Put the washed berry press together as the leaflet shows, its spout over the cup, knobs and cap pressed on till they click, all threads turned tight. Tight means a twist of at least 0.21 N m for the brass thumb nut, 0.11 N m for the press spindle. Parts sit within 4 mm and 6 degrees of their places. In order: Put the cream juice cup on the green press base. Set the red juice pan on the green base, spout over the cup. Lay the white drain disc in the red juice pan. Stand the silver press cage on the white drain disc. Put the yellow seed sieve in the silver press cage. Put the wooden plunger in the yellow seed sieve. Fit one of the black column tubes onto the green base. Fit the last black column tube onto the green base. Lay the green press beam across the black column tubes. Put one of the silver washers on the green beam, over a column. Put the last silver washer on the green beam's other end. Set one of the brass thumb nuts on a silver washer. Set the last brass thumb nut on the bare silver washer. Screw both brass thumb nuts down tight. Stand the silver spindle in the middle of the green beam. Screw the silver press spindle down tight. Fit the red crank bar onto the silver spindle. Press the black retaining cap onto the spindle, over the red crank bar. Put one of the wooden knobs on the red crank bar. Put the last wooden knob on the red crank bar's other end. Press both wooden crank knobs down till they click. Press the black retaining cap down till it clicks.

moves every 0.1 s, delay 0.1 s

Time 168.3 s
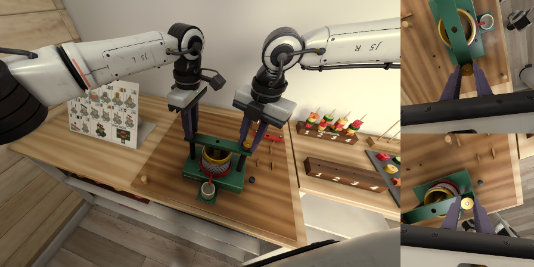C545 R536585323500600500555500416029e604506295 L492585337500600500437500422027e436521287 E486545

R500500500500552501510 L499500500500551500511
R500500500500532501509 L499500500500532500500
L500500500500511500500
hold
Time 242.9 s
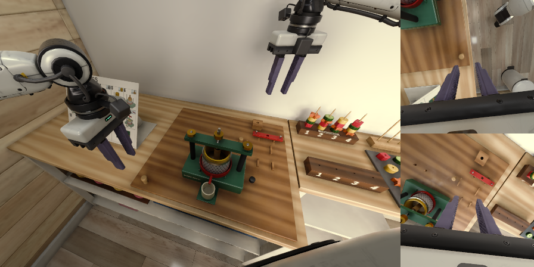C545 R568568366500600499599500517042e600508299 L446586312500600500472500404039e387521264 E486545

R518548513501472500500
R516549511501472500500e504517504
R515549510500471500500e502519504
R513549510500471500500e500522505
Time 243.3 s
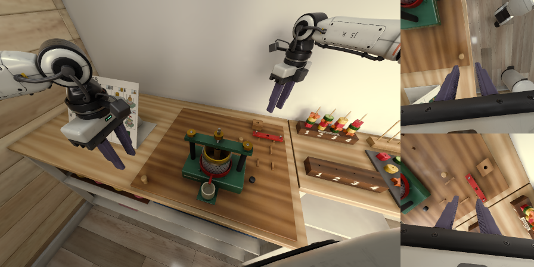C545 R575590372500600499582501557042e602518302 L446587312500600500472500404039e387521264 E486545

R513550510501472500500e498522507
R513549509501472500500
R513547508501473500500
R510540507500477500500
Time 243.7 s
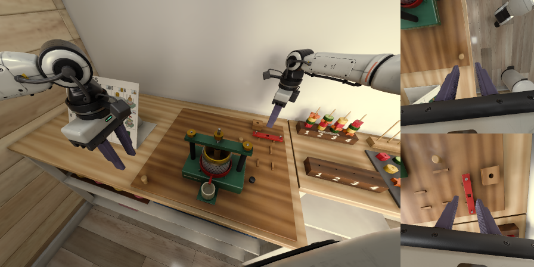C545 R582612376500600500551500586042e600528305 L446587312500600500472500404039e387521264 E486545

R507532506500482500500
R504521504501488500500
R503512502501493500500
R502505501500496500500
